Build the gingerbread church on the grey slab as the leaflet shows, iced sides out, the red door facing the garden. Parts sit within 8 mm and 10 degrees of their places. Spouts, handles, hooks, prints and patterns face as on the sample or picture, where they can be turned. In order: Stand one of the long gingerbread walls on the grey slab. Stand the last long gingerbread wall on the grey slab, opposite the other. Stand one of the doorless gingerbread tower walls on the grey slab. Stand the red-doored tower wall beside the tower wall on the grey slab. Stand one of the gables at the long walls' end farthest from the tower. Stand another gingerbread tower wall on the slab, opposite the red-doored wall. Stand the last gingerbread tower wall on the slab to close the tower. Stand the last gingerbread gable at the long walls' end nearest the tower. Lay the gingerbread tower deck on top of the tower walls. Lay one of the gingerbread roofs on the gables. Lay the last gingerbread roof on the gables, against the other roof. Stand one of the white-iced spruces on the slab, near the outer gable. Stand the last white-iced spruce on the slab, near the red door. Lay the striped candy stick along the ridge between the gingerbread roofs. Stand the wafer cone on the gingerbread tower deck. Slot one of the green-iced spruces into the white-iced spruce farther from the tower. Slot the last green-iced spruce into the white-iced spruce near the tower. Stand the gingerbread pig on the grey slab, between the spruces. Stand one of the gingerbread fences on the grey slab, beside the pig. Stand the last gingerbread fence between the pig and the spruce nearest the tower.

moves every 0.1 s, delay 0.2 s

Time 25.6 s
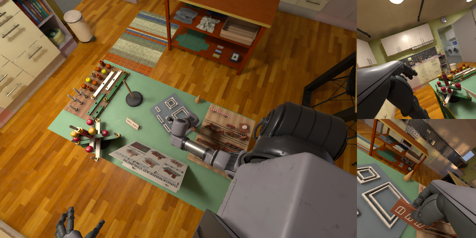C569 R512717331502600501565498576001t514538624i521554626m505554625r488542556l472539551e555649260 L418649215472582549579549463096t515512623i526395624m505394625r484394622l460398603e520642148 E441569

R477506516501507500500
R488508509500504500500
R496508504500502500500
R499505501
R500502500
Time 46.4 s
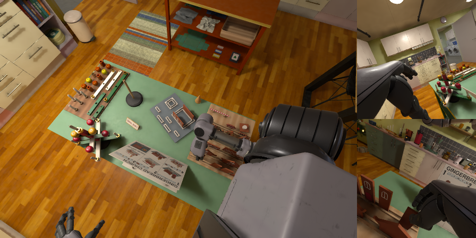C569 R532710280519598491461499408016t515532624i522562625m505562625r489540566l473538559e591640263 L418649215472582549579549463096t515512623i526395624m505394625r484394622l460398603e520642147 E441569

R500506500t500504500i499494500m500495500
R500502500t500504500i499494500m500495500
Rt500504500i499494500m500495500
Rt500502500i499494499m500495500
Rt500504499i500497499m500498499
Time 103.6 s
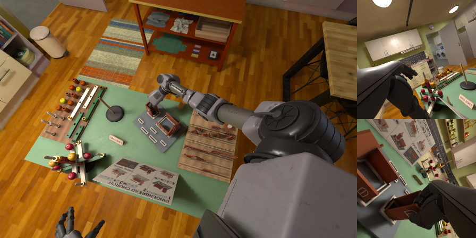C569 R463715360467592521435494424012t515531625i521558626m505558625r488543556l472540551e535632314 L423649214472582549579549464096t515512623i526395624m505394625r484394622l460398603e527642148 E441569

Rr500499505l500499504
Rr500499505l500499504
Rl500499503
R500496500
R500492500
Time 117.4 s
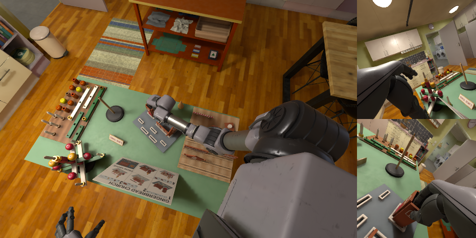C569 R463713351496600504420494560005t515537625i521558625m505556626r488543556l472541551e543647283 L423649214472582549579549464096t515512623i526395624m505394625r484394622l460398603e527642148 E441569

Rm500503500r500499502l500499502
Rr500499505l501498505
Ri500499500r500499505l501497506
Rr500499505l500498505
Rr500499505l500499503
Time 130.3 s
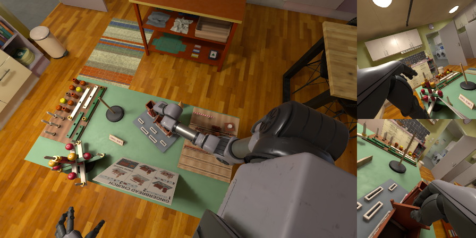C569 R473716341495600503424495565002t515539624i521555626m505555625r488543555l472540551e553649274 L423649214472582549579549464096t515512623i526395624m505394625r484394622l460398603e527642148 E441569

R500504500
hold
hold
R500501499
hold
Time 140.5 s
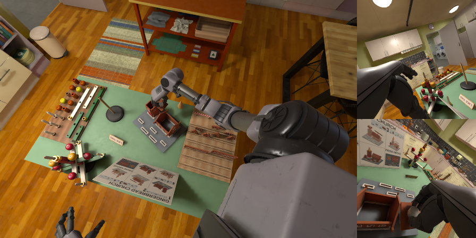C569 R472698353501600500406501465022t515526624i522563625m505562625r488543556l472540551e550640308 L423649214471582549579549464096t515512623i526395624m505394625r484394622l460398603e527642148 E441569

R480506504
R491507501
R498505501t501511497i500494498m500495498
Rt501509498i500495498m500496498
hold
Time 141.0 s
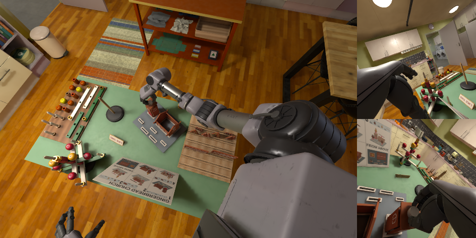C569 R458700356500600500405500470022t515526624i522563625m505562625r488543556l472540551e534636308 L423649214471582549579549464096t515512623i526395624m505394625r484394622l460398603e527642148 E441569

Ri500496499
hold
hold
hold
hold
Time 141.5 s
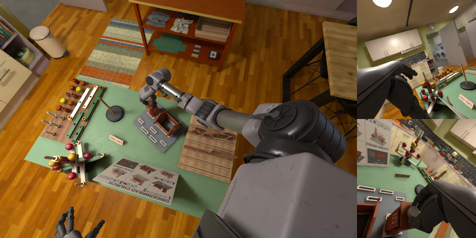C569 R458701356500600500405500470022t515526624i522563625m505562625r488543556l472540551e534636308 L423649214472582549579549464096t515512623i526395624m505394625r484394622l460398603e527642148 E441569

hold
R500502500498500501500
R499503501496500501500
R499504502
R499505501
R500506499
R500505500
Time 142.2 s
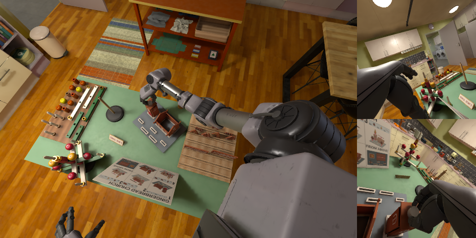C569 R457702356499600497405498470022t515526624i522563625m505562625r488543556l472540551e533634310 L423649214472582549579549464096t515512623i526395624m505394625r484394622l460398603e527642148 E441569

R500504500
R500504500
R500504500
R500503500
R500502500
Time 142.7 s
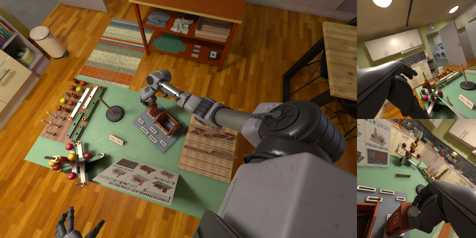C569 R457705356499600497405498470022t515526624i522563625m505562625r488543556l472540551e531634310 L423649214472582549579549464096t515512623i526395624m505394625r484394622l460398603e527642148 E441569

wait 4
R501501500t500504499i500498499m500498499
Rt501500500i500499500m500499500
Rt500499500i500501500m500501500
Ri500501500
Rt500499500i500501500m500501500
R501500500t500499500i500502500m500502500
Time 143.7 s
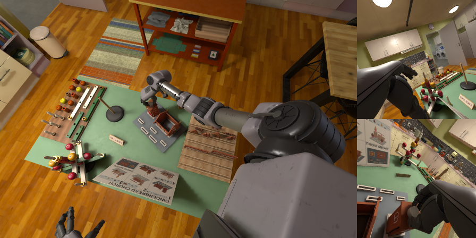C569 R458705356499600497405498470025t515524624i522564625m505563625r488543556l472540551e531634310 L423649214472582549579549464096t515512623i526395624m505394625r484394622l460398603e527642148 E441569

R501497500t500495500i501505500m500506500
R500492500i501507500m500508500r500498505l500499504
R500485500t500497500r500497506l501498505
R500481500t499500500r500497507l501498506
R503482499500502500500t500502500r500499505l500499504
R507487497499506499500r500500504l500500503
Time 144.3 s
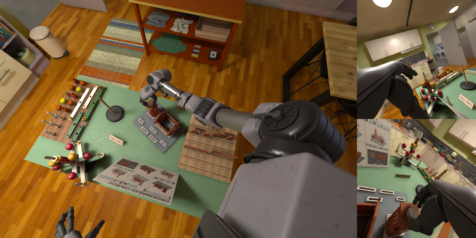C569 R458702356499600497405498470037t515520624i523571625m505571625r488541560l473539554e533634310 L423649214472582549579549464096t515512623i526395624m505394625r484394622l460398603e527642148 E441569

R512492493499510498500l500500502
R516496490499513498500t500501500i500498500m500499500
R520497487499516498500t500504500i500495500m500496500
R523498485499519498500
R524499484500519498500t500504500i500495500m500496500
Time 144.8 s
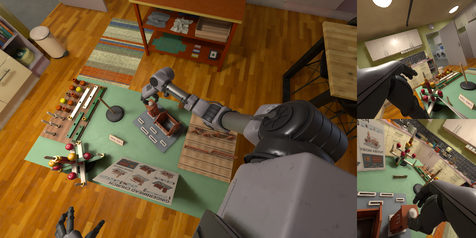C569 R462696353501600496401500483035t515522624i523572625m505572625r489540566l473538559e542639306 L423649214472582549579549464096t515512623i526395624m505394625r484394622l460398603e527642148 E441569

R524500484500519498500t500503500m500496500
R525500484499520497500t500503500
R525501485499520497500t500501500i500498500m500499500
R525501485500519497500t500506499i500496499m500498499r500500499l500500499
R526501484500519497500t500501500i500500499m500500501r500500501l500500501
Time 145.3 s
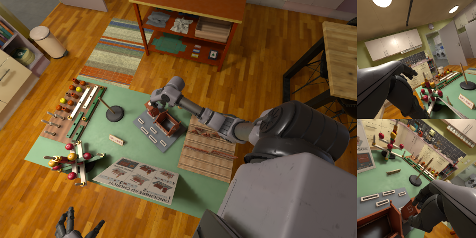C569 R475695346503600495402504518024t515527624i522565625m505565625r489540566l473538559e560646294 L423649214472582549579549464096t515512623i526395624m505394625r484394622l460398603e527642148 E441569

R525502483500519497500t500503500i500499500m500498500r500501500l500501500
R525502484500519497500t500499501i500502501m500501501r500500501l500500501
R524503484500519497500
R526503484500520497500m500501500
R525505484500519496500t500499500
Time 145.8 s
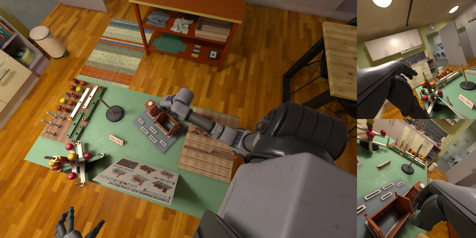C569 R489696337506600493414509550019t515530624i522564625m505564625r489540566l473538559e571648280 L423649214472582549579549464096t515512623i526395624m505394625r484394622l460398603e527642148 E441569

R525506484500519496500
R525506485501519497500
R525507485501519497500
R524508486501519496500
R522508487501519496500
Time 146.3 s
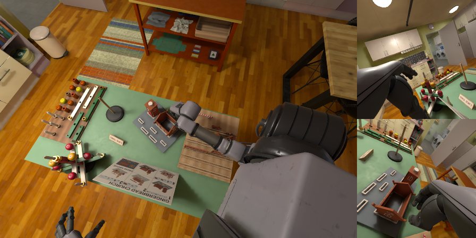C569 R502698329508599491438512577021t515529624i522564625m505565625r489540566l473538560e577647265 L423649214472582549579549464096t515512623i526395624m505394625r484394622l460398603e527642148 E441569

R519507490501516497500
R515506492500513497500
R510504495500509498500
R505502497500506498500
hold
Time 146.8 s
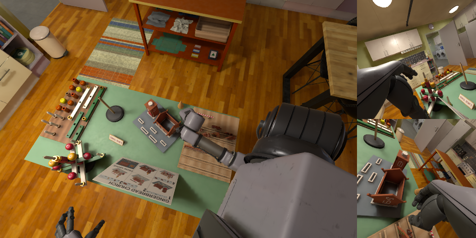C569 R513702323511599489465514593022t515529624i522564625m505565625r489540566l473538560e579646254 L423649214472582549579549464096t515512623i526395624m505394625r484394622l460398603e527642148 E441569

R500500500
hold
hold
B500504495
B500515483
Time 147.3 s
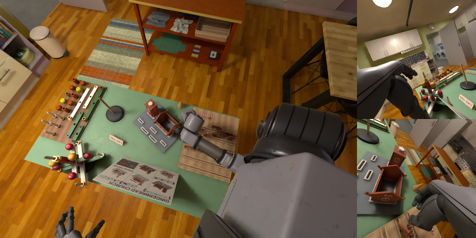C569 R515702322512599489470515594022t515529624i522564625m505565625r489540566l473538560e579645252 L423649214472582549579549464096t515512623i526395624m505394625r484394622l460398603e527642148 E441569

B501530465
B502543449
B503552437
B504555434
R500500500501500500500 B504553437
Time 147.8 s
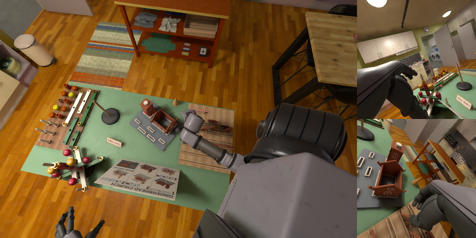C569 R513705323511599488474515595022t515529624i522564625m505565625r489540566l473538560e575648254 L417652219473582550578549461096t515512623i526395624m505394625r484394622l460398603e521645151 E441569

B503546445
B501534459
B500517479
hold
hold
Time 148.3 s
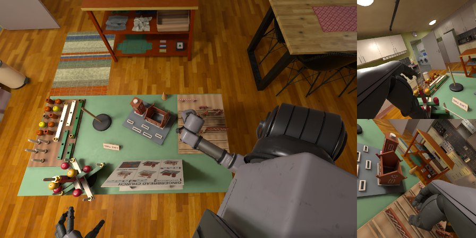C569 R514705322511599489473514595022t515529624i522564625m505565625r489540566l473538560e577648251 L419652217473583550578549461096t515512623i526395624m505394625r484394622l460398603e522645148 E441569

hold
hold
hold
hold
R501503499501501500500t500497500i500504500m500503500
R502507497502503501500t500493500i501507500m500507500
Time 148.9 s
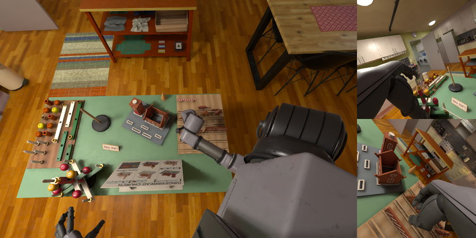C569 R514705323512599489472514595022t515529624i522564625m505565625r489540566l473538560e576648251 L420652217473582550578549462096t515512623i526395624m505394625r484394622l460398603e522645148 E441569

R506514494503506502500i501507500m500507500
R509520492504508503500
R512524491506510505500
R514525492506512506500
R513521494505510505500
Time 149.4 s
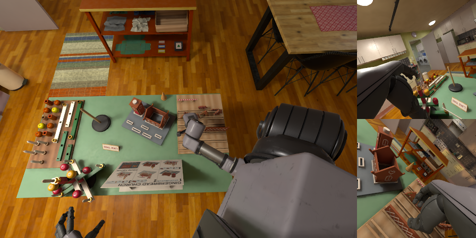C569 R516712321507599493481508598036t515522624i523572626m505572625r489540566l473538560e578647248 L420652217473582550578549462096t515512623i526395624m505394625r484394622l460398603e522645148 E441569

R510516498504508504500t500503500i500498500m500498500
R505511499t500506500i499494500m500495500
R503509500501502501500t500506500
Ri500495500m500495500
Rt500503499m500499499l500500499
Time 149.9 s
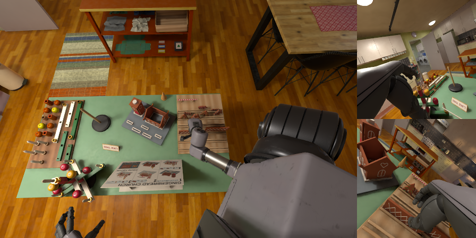C569 R521721319500600500494500600029t515526624i522569626m505569625r489540566l473538560e581645244 L420652217473582550578549462096t515512623i526395624m505394625r484394622l460398603e522645148 E441569

Rt500507498i500496499m500496499r500500498l500500498
Rt500499500i500499500m500499500r500500499l500500499
Rt500503499i500497499m500498500
Rt501507498i500496499m500496499r500500497l500500498
Rt500498501i500501500m500500501r500500501l500500501
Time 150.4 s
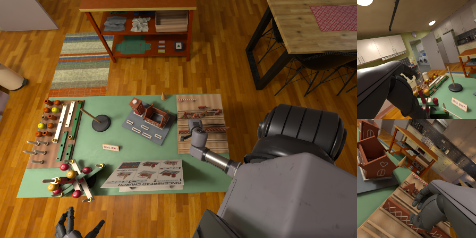C569 R521721319500600500495500600019t515531624i522564625m505565625r489540565l473538559e581645245 L420652217473582550578549462096t515512623i526395624m505394625r484394622l460398603e522645148 E441569

Rm500501501
R500501500
R500506500
R500511500t500502500i500499500m500498500
R499516500t500503499
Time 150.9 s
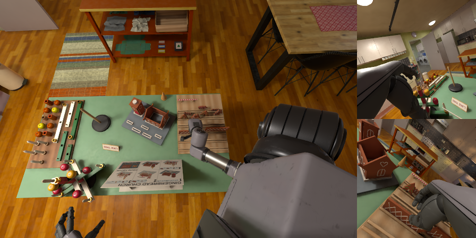C569 R521722319500600500495500600021t515529624i522564625m505565625r489540566l473538559e581646245 L420652217473582550578549462096t515512623i526395624m505394625r484394622l460398603e522645148 E441569

R499519500t500508498i500497499m500496498r500500498l500500499
R500516500t500503500i500498500m500497500r500501500l500500501
R501511500t500502501i500497501m500496501r500500501l500500501
R500506500t500501501m500497501r500500501l500500501
Rt500503500i500495500m500495500
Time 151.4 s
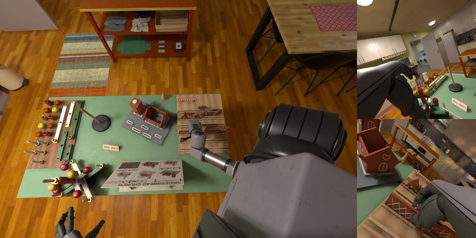C569 R521730319500600500495500600013t515534624i522562625m505561625r489540565l473538560e579647247 L420652217473582550578549462096t515512623i526395624m505394625r484394622l460398603e522645148 E441569

Rt500505500i499493500m500494500l500500499
Ri499494500m500494500
Rt500500501i499494499m500499499
R500500500t501505498i500497498m500497498
R500497500t501513495i500495498m500495497r500500497l500500498
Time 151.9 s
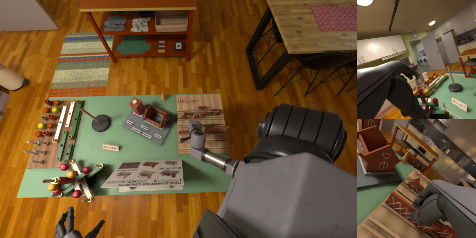C569 R521731319500600500495500600004t515536625i521555626m505555626r489540566l473538559e579647248 L420652217473582550578549462096t515512623i526395624m505394625r484394622l460398603e522645148 E441569

R500492500t502519492i499493497m500492496
R500486500t502517493r500500497l500500497
R499482500t502516494i499491497m500491496r500500497
R496479501498502500500i499491496l500500498
R491477503496504501500i499490496r500500497l500500498
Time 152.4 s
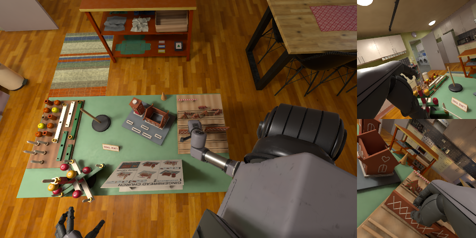C569 R521727319500600500495500600002t515539624i521555626m505554625r489540563l473538557e580646247 L420652217473582550578549462096t515512623i526395624m505394625r484394622l460398603e522645148 E441569

R481475504492506503500
R474475505488508504500r500501497l500501498
R465474510485509504500
R461476514485510504500r500501498l500501498
R459479517484510504500
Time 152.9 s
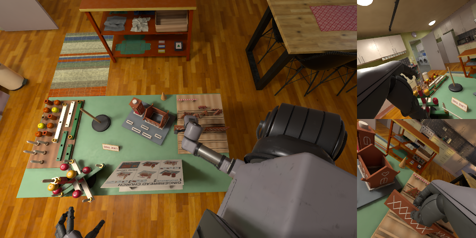C569 R512714320494599486505514599001t515538624i521555625m505554625r488541559l473538554e575648247 L420652217473582550578549462096t515512623i526395624m505394625r484394622l460398603e522645148 E441569

R458483519483509505500r500501498l500501498
R458489522483509504500
R458494524484509504500
R456499525483509504500
R458503525483508504500
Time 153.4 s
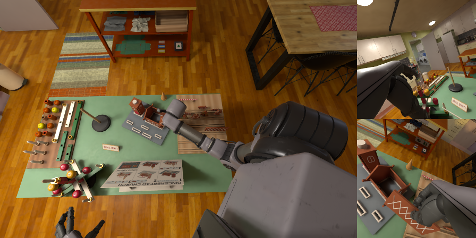C569 R490706329482590460519543588001t515538624i521555625m505554625r488542556l472539551e557653268 L420652217473582550578549462096t515512623i526395624m505394625r484394622l460398603e522645148 E441569

R458508525484507503500
R460511524485507502500
R467513519487506502500
R477514514491504501500
R489513506495502500500
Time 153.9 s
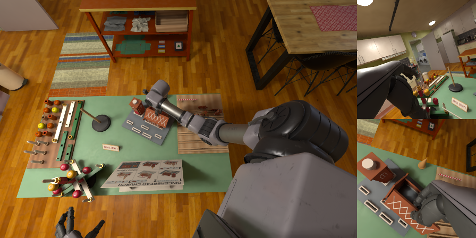C569 R467708341470573439526568569001t515538624i521555625m505554625r488542556l472539551e536647292 L420652217472582550578549462096t515512623i526395624m505394625r484394622l460398603e522645148 E441569

R495509502
R500505500
hold
hold
hold
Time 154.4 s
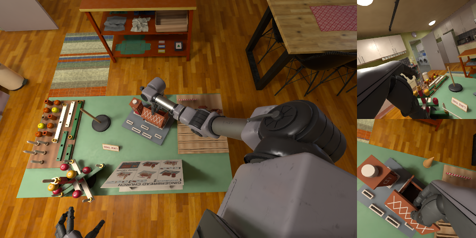C569 R463713343468569435528572563001t515538624i521555625m505554625r488542556l472539551e526641300 L420652217473582550578549462096t515512623i526395624m505394625r484394622l460398603e522645148 E441569

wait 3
R499502500500499500500
R499503501501498501500
R499502501502497501500
R500502500502497500500
R500504500
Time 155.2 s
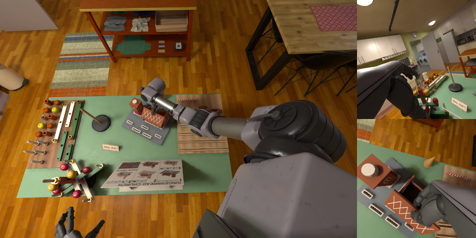C569 R463714344469569435526572564001t515538624i521555625m505554625r488542556l472539551e526641300 L420652217473582550578549462096t515512623i526395624m505394625r484394622l460398603e522645148 E441569

R500506500
R500506500
R500505500
R500504500
R500503500
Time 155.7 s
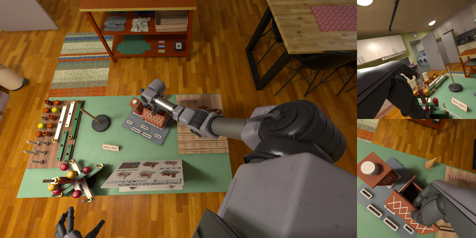C569 R463716344470570435525571566001t515538624i521555625m505554625r488542556l472539551e525640299 L420652217473582550578549462096t515512623i526395624m505394625r484394622l460398603e522645148 E441569

R500502500
hold
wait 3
Rt501508497i500495498m500496498
R500500501t500501500i500499500m500499500
Rt500499500i500501500m500501500
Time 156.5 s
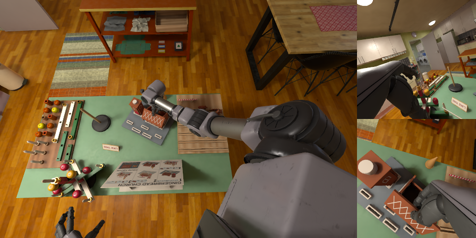C569 R463717344470571436525571566001t515538624i521555625m505554625r488542556l472539551e524640300 L420652217473582550578549462096t515512623i526395624m505394625r484394622l460398603e522645148 E441569

R500499501
R501497503t500500499i500501500m500501500
R503494506t500499500i500501500m500501500
R505490510t500495500i501505500m500505500r500500501
R508488513t500492500i501508499m500509499r500499505l500499504
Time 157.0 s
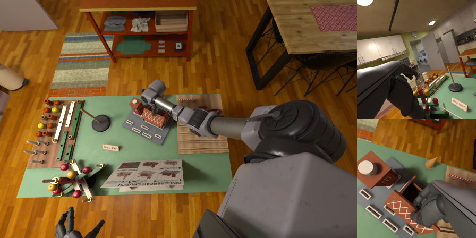C569 R463717344470570435525571566005t515536624i521557626m505556626r488542556l472539551e524640300 L420652217473582550578549462096t515512623i526395624m505394625r484394622l460398603e522645148 E441569

R512489511501499500500r500498506l501498505
R518491506503498500500t500497500i500504500r500498506l501498505
R529495497506497499500r500499505l500499504
R539497492509497499500r500500504l500500503
R547498487511496499500
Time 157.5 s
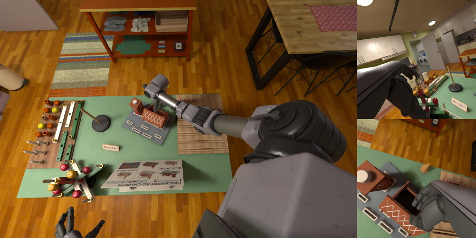C568 R468712349471572437524569568021t515529624i522565625m505565625r489540562l473537556e530641302 L420652217473582550578549462096t515512623i526395624m505394625r484394622l460398603e522645148 E441569

R553498485512495499500l500500501
R555500485512494499500l500500501
R555501485511494499500
R555502484511494499500
R554502484512494498500
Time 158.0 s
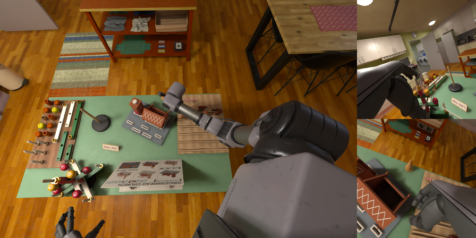C569 R493711343478584450519554582021t515529624i522565625m505565625r489540566l473537559e559650289 L420652217473582550578549462096t515512623i526395624m505394625r484394622l460398603e522645148 E441569

R555503483512494498500
R556504484512494498500
R556505484512494497500
R554505484512494496500
R553506484512494496500
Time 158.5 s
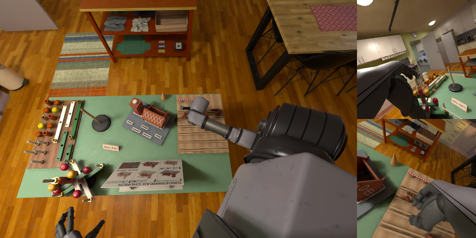C569 R522712336485593468511534593021t515529624i522565625m505565625r489540566l473537560e590645276 L420652217473582550578549462096t515512623i526395624m505394625r484394622l460398603e522645148 E441569

R555508483512494496500
R552508484512495496500
R550507486512495496500
R542507489510495496500
R533507491508495497500
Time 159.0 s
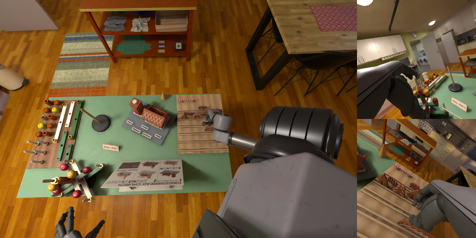C569 R550716328495599488502512599021t515529624i522565625m505565625r489540566l473537560e612631264 L420652217473582550578549462096t515512623i526395624m505394625r484394622l460398603e522645148 E441569

R517508494
R508508497502499499500
hold
hold
hold
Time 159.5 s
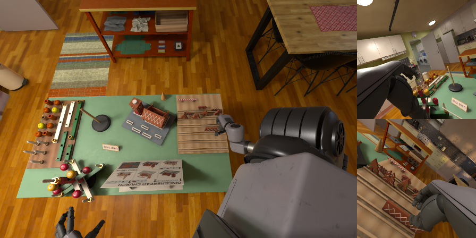C569 R565719324500600500496500600021t515529624i522565625m505565625r489540566l473537560e619624259 L420652217473582550578549462096t515512623i526395624m505394625r484394622l460398603e522645148 E441569

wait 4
R500500501
hold
hold
hold
R500506500
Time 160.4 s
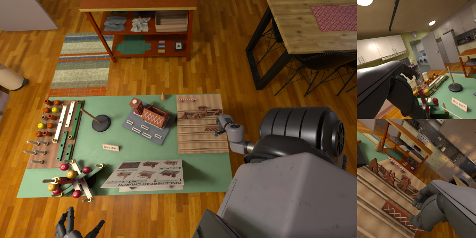C569 R565720324500600500496500600021t515529624i522565625m505565625r489540566l473537560e619625259 L420652217473582550578549462096t515512623i526395624m505394625r484394622l460398603e522645148 E441569

R500511500i500498500m500499500
R500516499i500499500m500500501
R500518500t500505499i500497499m500498499r500500499l500500499
R500516500t500502500i500497500m500498500r500500501l500501500
R500512500t500503501i500496500m500495500l500500501
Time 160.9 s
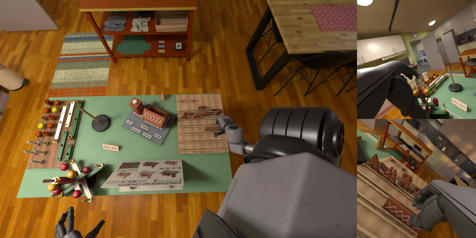C569 R565725324500600500496500600020t515529624i522564625m505565625r489540566l473537560e617627259 L420652217473582550578549462096t515512623i526395624m505394625r484394622l460398603e522645148 E441569

Rt500502501r500500501l500500501
R501502500t500503500i500495500m500495500
Rt500505500i500495500m500495500
R500500500t500505500i500495500m500495500
Rt500504500i500495500m500495500
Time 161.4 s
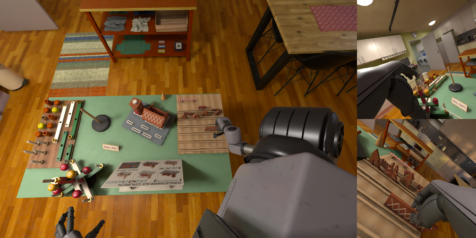C569 R565729324500600500496500600010t515534624i521558625m505559625r489540566l473538560e614629259 L420652217473582550578549462096t515512623i526395624m505394625r484394622l460398603e522645148 E441569

Rt500500499i500499500m500495500
R500497500t500505499i500498499m500498499l500500499
R500492500t501512496i500496498m500497497r500500498l500500498
R500487500t502519494i499493497m500495496r500500497l500500497
R500483500500499500500t502518493i499491496m500493496r500500497
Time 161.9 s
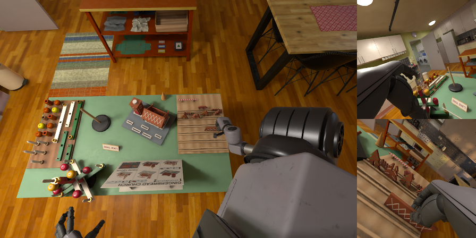C569 R565728324500600500496500600004t515536625i521555625m505554626r489540566l473538559e614629259 L420652217473582550578549462096t515512623i526395624m505394625r484394622l460398603e522645148 E441569

R494484501500497499500t502516494r500500497l500500498
R488487503500495498500m500492496r500500497l500500498
R478491505500491497500r500500497l500500498
R471493506500487496500r500500497l500500498
R465493506500484496500
